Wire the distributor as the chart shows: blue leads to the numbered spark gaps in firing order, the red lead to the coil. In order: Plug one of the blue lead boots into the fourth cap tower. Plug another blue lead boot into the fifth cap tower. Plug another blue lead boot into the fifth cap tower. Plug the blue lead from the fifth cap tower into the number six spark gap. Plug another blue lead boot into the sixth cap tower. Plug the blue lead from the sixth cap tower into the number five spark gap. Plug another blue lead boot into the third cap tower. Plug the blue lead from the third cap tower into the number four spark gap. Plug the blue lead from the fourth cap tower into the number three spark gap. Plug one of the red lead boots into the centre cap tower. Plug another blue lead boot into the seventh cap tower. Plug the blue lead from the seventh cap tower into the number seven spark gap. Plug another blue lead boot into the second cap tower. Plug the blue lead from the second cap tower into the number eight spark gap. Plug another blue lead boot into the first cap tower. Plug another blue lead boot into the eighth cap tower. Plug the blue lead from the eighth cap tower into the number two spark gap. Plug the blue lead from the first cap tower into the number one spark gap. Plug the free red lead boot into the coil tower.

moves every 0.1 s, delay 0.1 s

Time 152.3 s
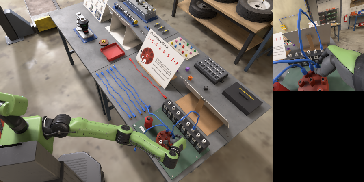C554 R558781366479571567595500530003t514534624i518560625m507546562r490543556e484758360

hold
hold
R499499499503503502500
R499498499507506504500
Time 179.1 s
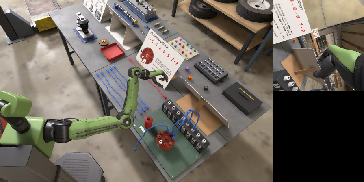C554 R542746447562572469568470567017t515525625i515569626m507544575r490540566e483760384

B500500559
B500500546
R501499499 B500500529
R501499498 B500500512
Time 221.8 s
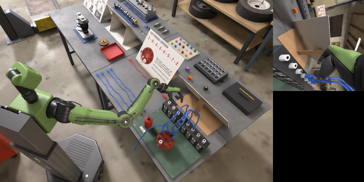C554 R568767424545568442586485549014t515527624i515568625m506543573r490540567e483767389

R452481545497482490500t500498500i500501500
R449482542498482490500
R447482539499481490500
R444483535500481490500m500500501
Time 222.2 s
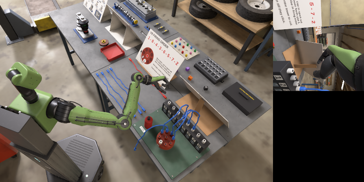C554 R548759442568558454568476570016t515525624i515568625m506543574r490540566e481772387

R442484531500480489500
R439485527500480489500
R438485521500480489500
R438487512498481488500
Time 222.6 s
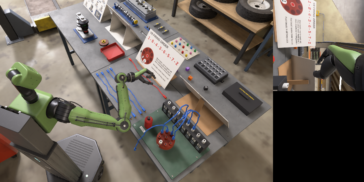C554 R525751455586545477540467585016t515525624i515569625m506543574r490540566e479775384

R444489501495484488500
R459493490492491489500
R475497484490497491500
R489500489492500495500
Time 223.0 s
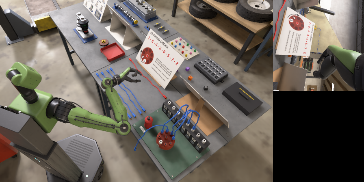C554 R505746454595529491518470594016t515525624i515569625m506543574r490540566e480772377

R496501496
hold
hold
B500500499
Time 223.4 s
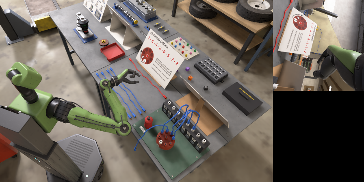C554 R503747452596526489518474595016t515525624i515569625m506543574r490540566e481770375

B497500491
B491500476
R500500498 B485501459
B480501445
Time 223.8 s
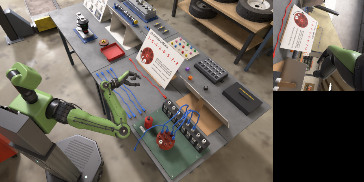C554 R505747444595526484522475594016t515525624i515569625m506543574r490540566e480770370

R499499497 B476501436
B473502430
B473502428
B474502432
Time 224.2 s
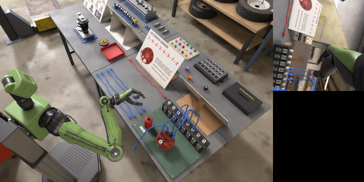C554 R509747405591526466540474588016t515525624i515569625m506543574r490540566e471769339

R500500500 B477501440
B482501451
B488501465
R501500502500500500500 B494500482
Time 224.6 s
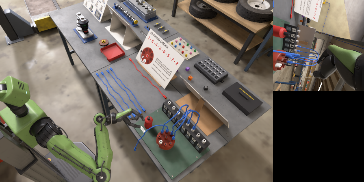C554 R506747371584526452554474580016t515525624i515569625m506543574r490540566e457769310

hold
R501500503
hold
hold
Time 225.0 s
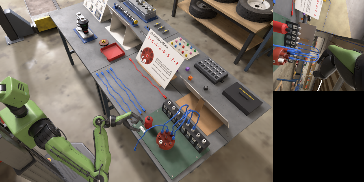C554 R506747368583526451555474580016t515525624i515569625m506543574r490540566e454769306

hold
hold
hold
R498513491492503503500
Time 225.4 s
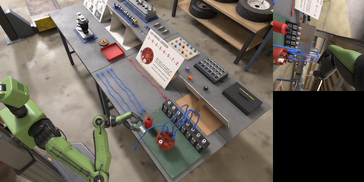C554 R506747368583526451555474580016t515525624i515569625m506543574r490540566e454770306

R495529484485505506500
R492547488482501509500
R490560497483495511500
R488568506486490513500
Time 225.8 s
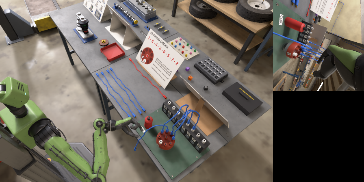C554 R504761363580523444558496581016t515525624i515569625m506543574r490540566e452766301

R485569512491487514500
R482569516497485515500
R481568517500485515500
R481569516504486516500
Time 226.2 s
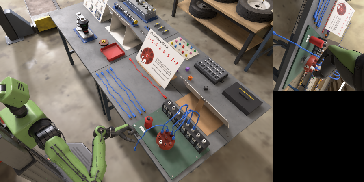C554 R497792369584535459537516591016t515525624i515569625m506543574r490540566e444771294

R481569515507488516500
R483569512510491516500
R486569508513493515500
R492567504514497514500
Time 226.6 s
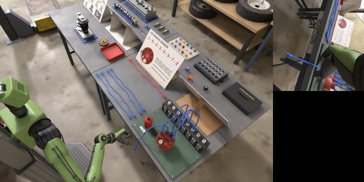C554 R491818375580554474523512597016t515525624i515569625m506543574r490540566e434783292

R499563500514501512500
R506552498509502507500
R510538497
R507520498
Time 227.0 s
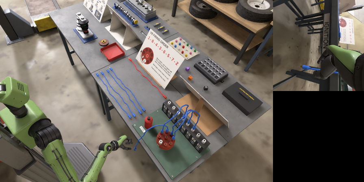C554 R491842375572568484522500598016t515525624i515569625m506543574r490540566e421796294

R502507499
hold
hold
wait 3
R502504501
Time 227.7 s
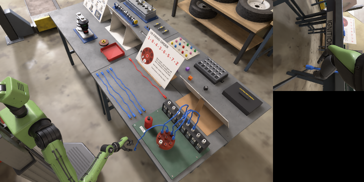C554 R492845375572568484522500598016t515525624i515569625m506543574r490540566e419799296

R505509502499500499500
R508514502
R509516501498500499500
R509516500498500499500
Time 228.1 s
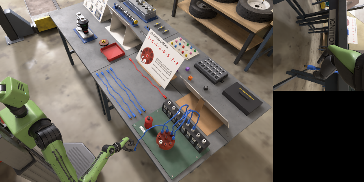C554 R495850375573566483522501598016t515525624i515569625m506543574r490540566e417804300

R508515500498500499500
R506513499498500499500
R505510499
hold
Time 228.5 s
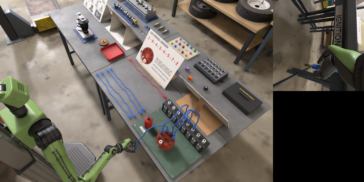C554 R498855375574565481522503598016t515525624i515569625m506543574r490540566e415807303

hold
R500500500
Rt500503500i500498500
Rt501509498i501493498m500500498r500501498
Rt500505499i500497499m500501500r500500499
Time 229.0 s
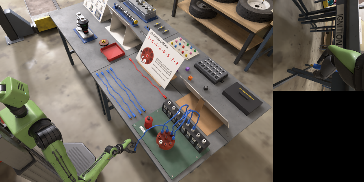C554 R498856375574565481522504597014t515526624i515568625m506543574r490540566e415807304

Rt501516495i502485496m500500498r500500498
Rt499501501i499500501m500500501r500500501
Rt500496501i499505501m500500501
Rt501511497i501489497m500500499r500500499
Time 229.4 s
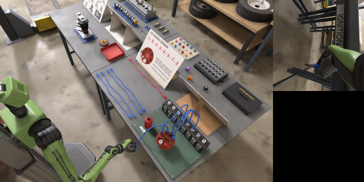C554 R498856375574565481522503597007t515532624i516564625m506543574r490540566e415807304

Rt504530487i505471487m500500497r500500497
Rt505537481i507464481
Rm500500497r500500497
Rm500500497r500500497
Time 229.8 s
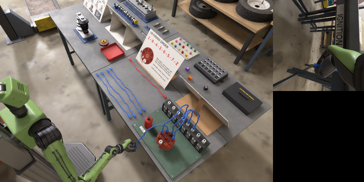C554 R498856375574565481522503597001t516536623i516561624m506543571r490540563e415807304

Ri507466481m500500497
Rm500500497r500501497
Rm500500497
hold
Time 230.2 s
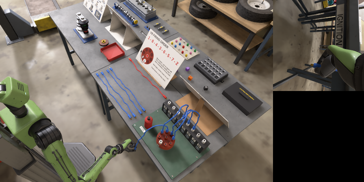C554 R498856375574565481522503597001t516536623i516561624m507543567r490541559e415807304

R500498500m500500497r500501498
R500490500500499499500
R498482500499499499500
R490477497495499499500m500501499r500501499
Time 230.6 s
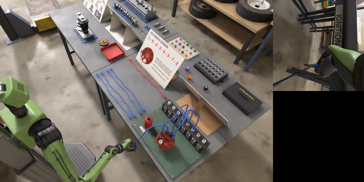C554 R499854375574564482521503598001t516536623i516561624m507543564r490542557e416806303

R482475495492498499500
R479463500490496497500
R479450506489494494500
R484442512491494492500
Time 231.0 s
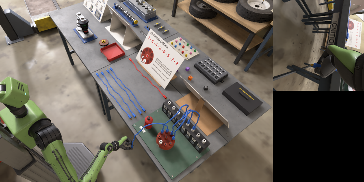C554 R492840374577560478517514597001t516536623i516561624m507544563r490543556e419800297

R490440515495496490500
R497438518499497489500
R502439519501498489500
R505440521504498488500
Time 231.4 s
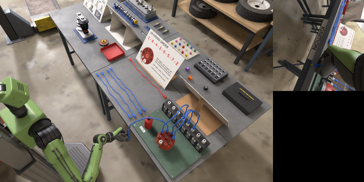C554 R488815380586547480513518598001t516536623i516561624m507544563r490543556e427795296

R508440522507499488500
R511440521509500488500
R512441521511500489500
R514443521513501490500
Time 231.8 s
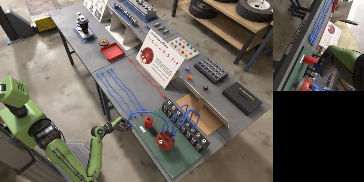C554 R492787390593533486514503599001t516536623i516561624m507544563r490543556e436796307

R515447520513501491500
R516457517512502494500
R515468514510502496500
R510483508506501498500
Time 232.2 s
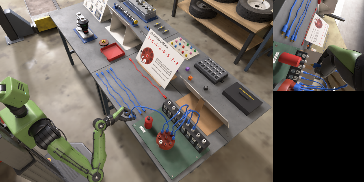C554 R498770397595527488516486598001t516536623i516561624m507544563r490543556e441799318

R504493503
hold
hold
hold
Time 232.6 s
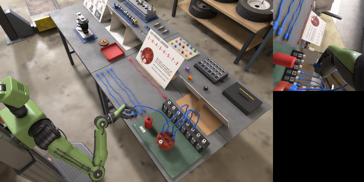C554 R500767398596526489517482597001t516536623i516561624m507544563r490543556e442800323

hold
B505500500
B517500500
B533500501
B547500502
